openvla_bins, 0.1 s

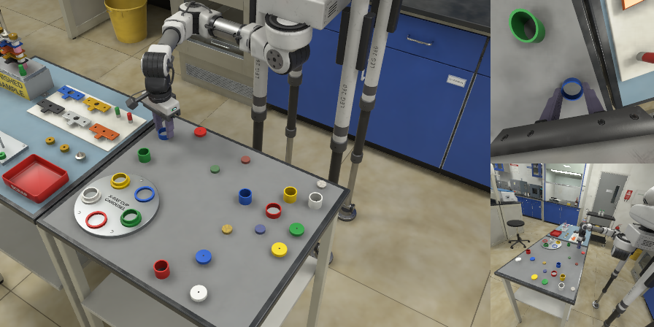R -238 -98 1489, 0 73 68, -74 -46 49, 39. Base. Camera 972, 0 -73 -69

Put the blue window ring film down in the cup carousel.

128 125 124 128 128 128 81 128 128 128
